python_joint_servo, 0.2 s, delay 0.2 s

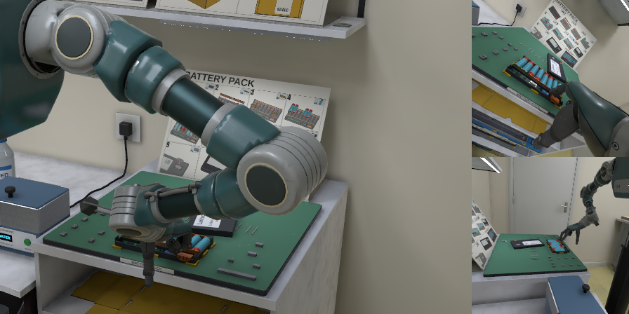R joints -18 70 -61 136 -44 -64 101, 244 -191 36, 21 0 -98, 98 0 21, 96, tips 15 -12 123, 23 102 126, 7 102 127, -10 40 66, -21 39 60. Torso joints 835. Base. Camera -781 -725 677, 88 34 -34, 37 -93 4
arm.servo_j([-0.311, 1.217, -1.065, 2.368, -0.773, -1.114, 1.756])
arm.gripper.move(0.096)
arm.move_thumb(0.015, -0.012, 0.123)
arm.move_index(0.023, 0.102, 0.126)
arm.move_middle(0.007, 0.102, 0.127)
arm.move_ring(-0.010, 0.040, 0.066)
arm.move_little(-0.021, 0.039, 0.060)
torso.move(0.835)
base.move(0.000, 0.000, 0.000)

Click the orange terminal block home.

arm.servo_j([-0.328, 1.252, -1.056, 2.330, -0.798, -1.073, 1.822])
arm.move_index(0.024, 0.106, 0.124)
arm.move_middle(0.007, 0.106, 0.125)
arm.move_ring(-0.010, 0.040, 0.065)
